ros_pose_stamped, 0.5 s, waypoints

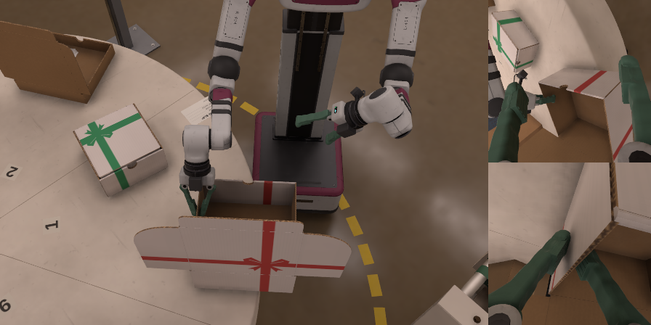R 613 -314 106, 50 0 -87, -1 100 0, 2. L 436 -18 244, -15 -66 -74, -2 75 -67, 100. Camera 1183 -149 1272, -53 -4 -85, -6 100 -1
right_pose: {position: {x: 0.6131, y: -0.3142, z: 0.1064}, orientation: {x: -0.002, y: 0.966, z: 0.002, w: 0.259}}
right_gripper: {position: 0.0018}
left_pose: {position: {x: 0.4360, y: -0.0177, z: 0.2438}, orientation: {x: -0.018, y: -0.931, z: 0.357, w: 0.072}}
left_gripper: {position: 0.1000}

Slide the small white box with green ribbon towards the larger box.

right_pose: {position: {x: 0.6133, y: -0.3142, z: 0.1065}, orientation: {x: -0.003, y: 0.965, z: 0.001, w: 0.261}}
right_gripper: {position: 0.0180}
left_pose: {position: {x: 0.4356, y: -0.0177, z: 0.2439}, orientation: {x: -0.019, y: -0.931, z: 0.357, w: 0.071}}
